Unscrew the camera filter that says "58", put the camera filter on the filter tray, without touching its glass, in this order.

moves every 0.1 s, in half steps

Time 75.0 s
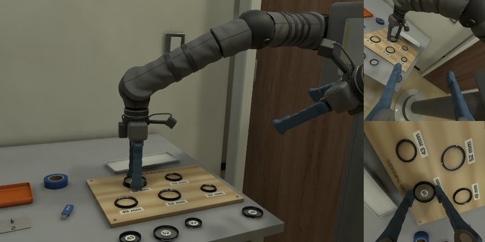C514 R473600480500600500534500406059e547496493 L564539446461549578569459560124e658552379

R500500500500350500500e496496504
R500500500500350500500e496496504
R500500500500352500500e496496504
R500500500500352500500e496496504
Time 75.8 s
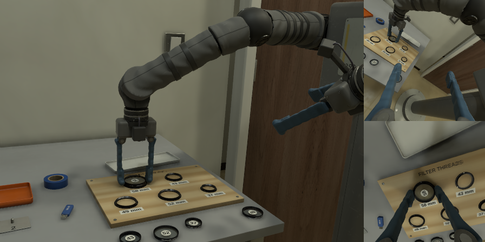C514 R473600480500600500591500542059e545495494 L564539446461549578569459560124e658552379

R500498500500352500500e496492504
R500498500500352500500e496492504
R498498500500376500500e496492504
R498498500500420500500
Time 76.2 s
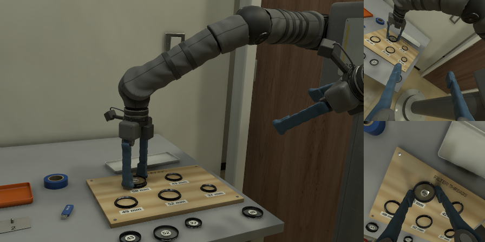C514 R473600480500600500533500595059e545494495 L564539446461549578569459560124e658552379

hold
hold
hold
hold
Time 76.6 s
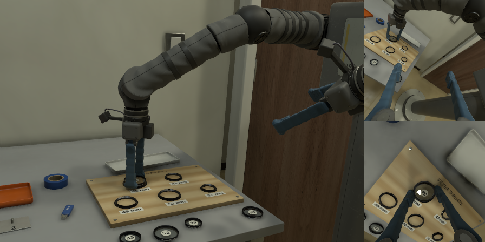C514 R473600480500600500516500599059e545493495 L564539446461549578569459560124e658552379

R498498500500500500510
R498498500500500500509
hold
hold
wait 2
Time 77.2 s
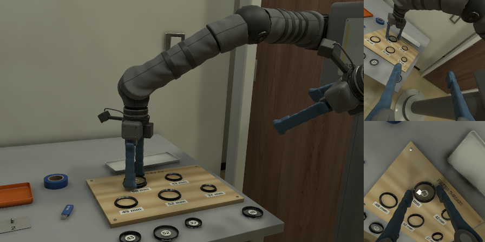C514 R473599480500600500516500599068e544493495 L564539446461549578569459560124e658552379

R502500500500508500500
R502500500500546500500
R502500500500590500500
R502502500500626500500e504506496
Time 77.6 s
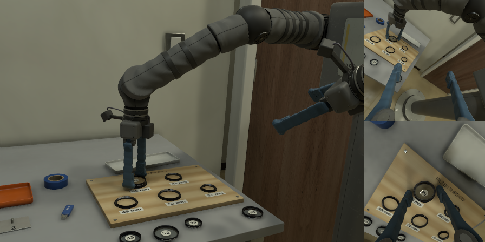C514 R473599480500600500535500594068e545494494 L564539446461549578569459560124e658552379

R500502500500642500500e504506496
R500502500500648500500e504506496
R500502500500648500500e504506496
R500500500502648500500e504506496
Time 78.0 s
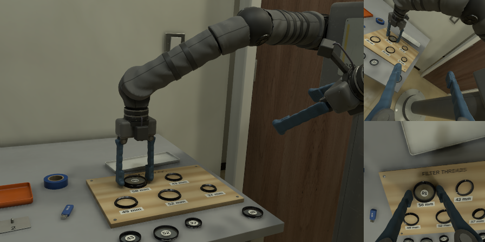C514 R473600480500600500587500549068e546495494 L564539446461549578569459560124e658552379

R500500500500648500500e504506496
R500500500500648500500e504506496
R500500500500650500500e504506496
R500500500500650500500e502506498
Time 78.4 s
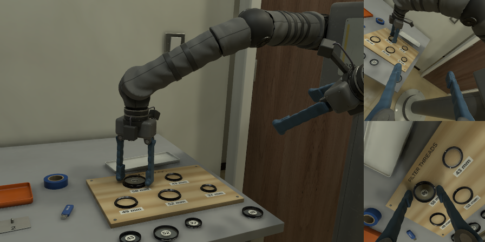C514 R473600480500600500592500460068e546495493 L564539446461549578569459560124e658552379

R500500500500650500500e502506498
R500500500500648500500e502504498
R500500500500648500500e502504498
R500500500500648500500e502504498
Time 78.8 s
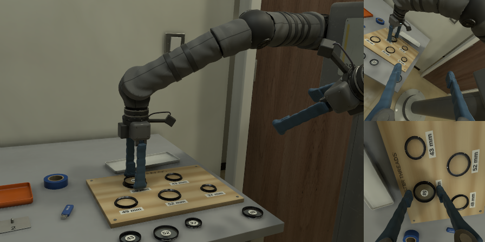C514 R473600480500600500532500405068e547496493 L564539446461549578569459560124e658552379

R500500500500648500500e502504498
R500500500500650500500e502504498
R500500500500642500500e502504498
R500500500500604500500
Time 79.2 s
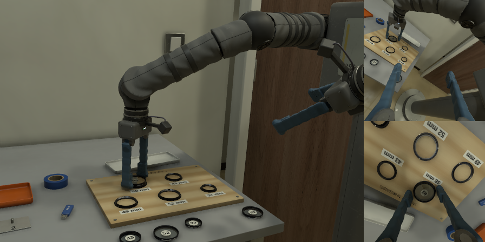C514 R473600480500600500452500412068e547497492 L564539446461549578569459560124e658552379

hold
hold
R500500498500506500488
hold
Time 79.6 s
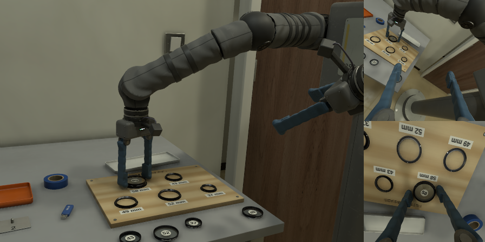C514 R473600480500600500432500427068e547497492 L564539446461549578569459560124e658552379

hold
hold
hold
hold
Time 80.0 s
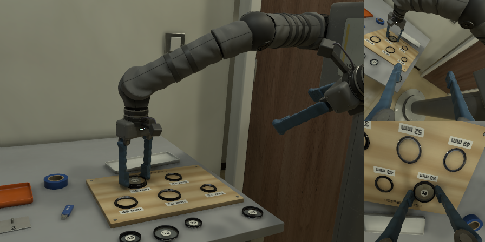C514 R473600480500600500432500427059e547497492 L564539446461549578569459560124e658552379

R500500500500492500496
R500500500500454500500
R500500500500410500500
R500500500500374500500e498494502
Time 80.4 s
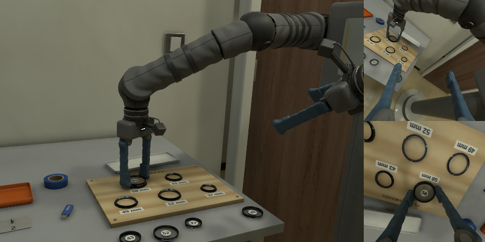C514 R473600480500600500448500415059e547497492 L564539446461549578569459560124e658552379

R500500500500358500500e496492504
R500500500500354500500
R500500500500352500500
R500500500500352500500
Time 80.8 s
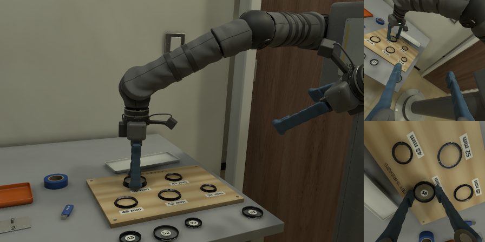C514 R473600480500600500524500403059e547496492 L564539446461549578569459560124e658552379

R500500500500352498500e494496506
R500500500500352498500e492494506
R500500500500352498500e492492506
R500500500500350500500e494494504
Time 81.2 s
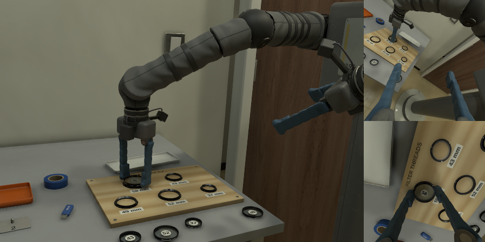C514 R473600480500600500588500452059e546496493 L564539446461549578569459560124e658552379

R500500500500350500500e494494504
R500500500500350498500e494494506
R500500500500352498500e494496506
R500500500500352498500e494494506
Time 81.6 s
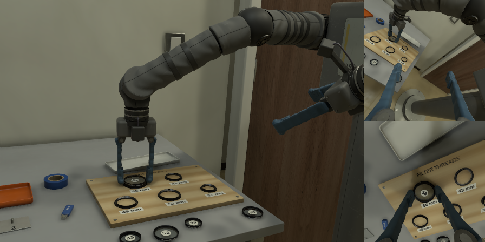C514 R473599480500600500595500533059e546494493 L564539446461549578569459560124e658552379

R500498500500352498500e494492504
R500496500500350500500e496492504
R500494500500358500500e496490504
R500494500500396500500
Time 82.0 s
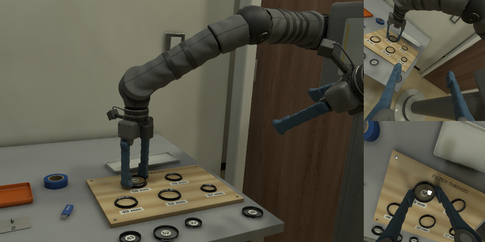C514 R473599480500600500541500591059e545493494 L564539446461549578569459560124e658552379

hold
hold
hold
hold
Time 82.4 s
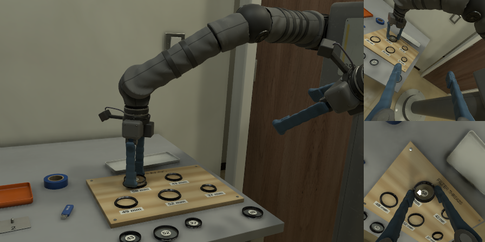C514 R473599480500600500516500599059e545493494 L564539446461549578569459560124e658552379

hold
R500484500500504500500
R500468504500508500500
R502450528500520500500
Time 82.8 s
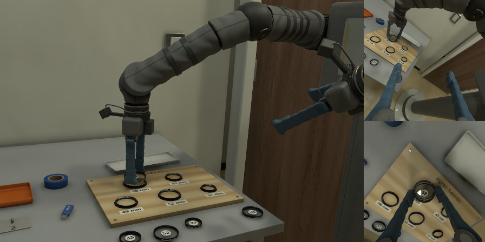C514 R473596481500600500519500598060e545491494 L564539446461549578569459560124e658552379

R503444560500532500500
R506456604500544498505
R506472636500554498500e489444523
R507490658502558498500e478456535
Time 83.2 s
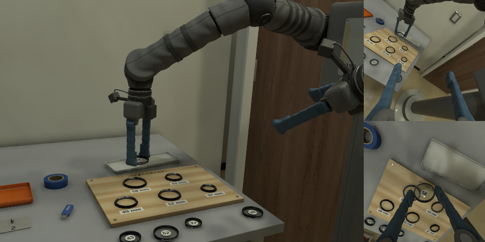C514 R474589497500600499542501591059e546482495 L564539446461549578569459560124e658552379

R507504664502560498500e470468542
R507520650502554500500e466488542
R505536626502548500500
R505548588502538500500
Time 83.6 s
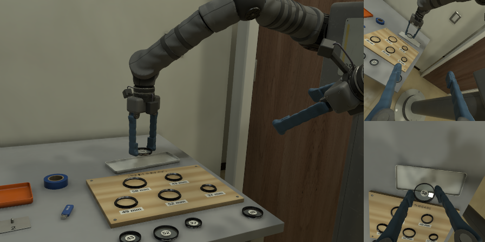C514 R475593520500600499567500574059e541479502 L564539446461549578569459560124e658552379

R503550554502530500500
R501536526
R501520510
hold
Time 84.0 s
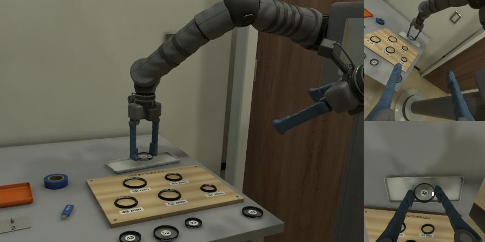C514 R475598525500600500574500567059e538483504 L564539446461549578569459560124e658552379

hold
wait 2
R500506500
R500510500
R500514500
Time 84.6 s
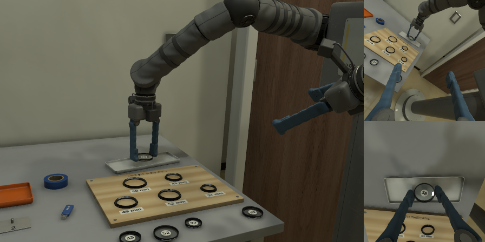C514 R475599525500600500574500567059e538483504 L564539446461549578569459560124e658552379

R500514500
R500516500
R500516500
R500516500
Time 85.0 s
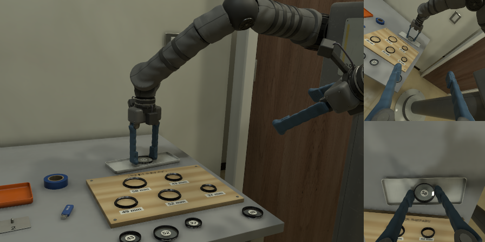C514 R475602525500600500574500567059e538485504 L564539446461549578569459560124e658552379

R500514500
R500512500
R500500500
hold
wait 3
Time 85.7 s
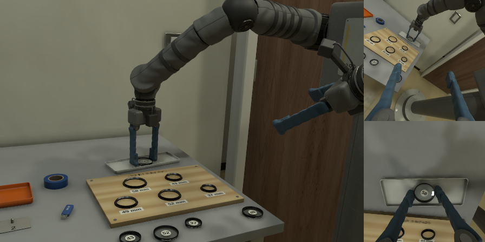C514 R475603525500600500574500567059e537486504 L564539446461549578569459560124e658552379

hold
hold
R500498500500500500512
hold
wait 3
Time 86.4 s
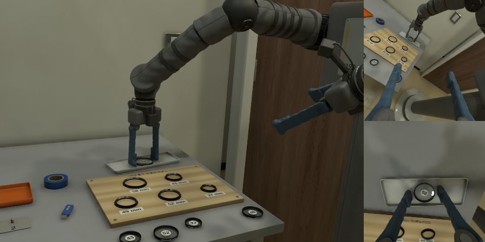C514 R475602525500600500574500567071e538486504 L564539446461549578569459560124e658552379

hold
R500498500
R500484500
R500466500
R500438500
R500414500
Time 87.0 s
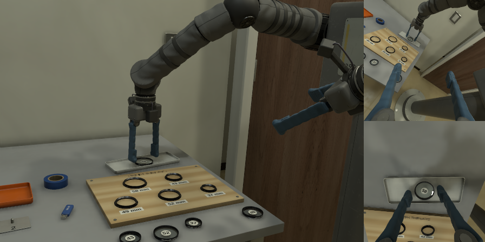C514 R475598525500600500574500567071e538483503 L564539446461549578569459560124e658552379

R500398500
R500394500e522426499
R500404500e518434503
R500420502e516446505
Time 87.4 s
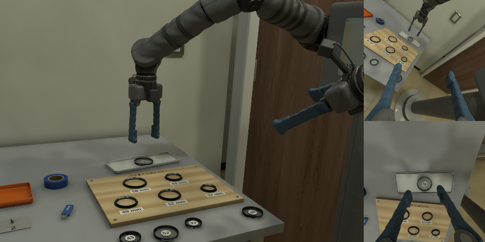C514 R475582525499600500574500567071e542472503 L564539446461549578569459560124e658552379

R502448500e510468501
Re506484502
hold
R500498500
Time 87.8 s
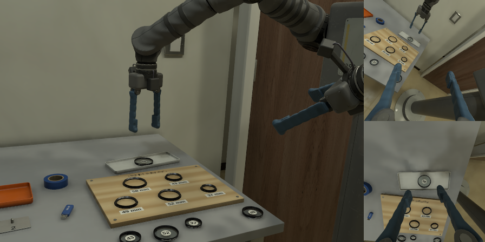C514 R475575525500600500574500567071e544467503 L564539446461549578569459560124e658552379

hold
hold
hold
hold
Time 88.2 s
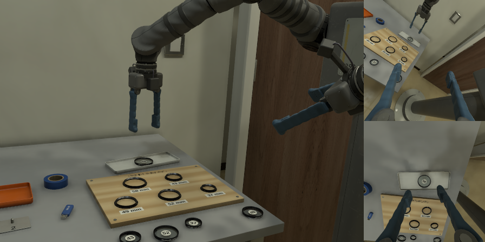C514 R475575525500600500574500567071e543467503 L564539446461549578569459560124e658552379

hold
hold
hold
hold
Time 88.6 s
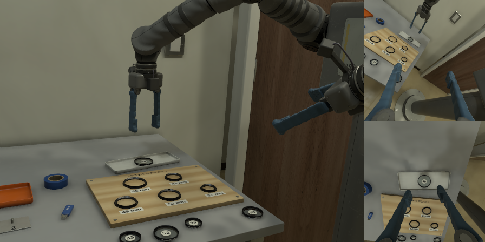C514 R475575525500600500574500567071e543467503 L564539446461549578569459560124e658552379

done
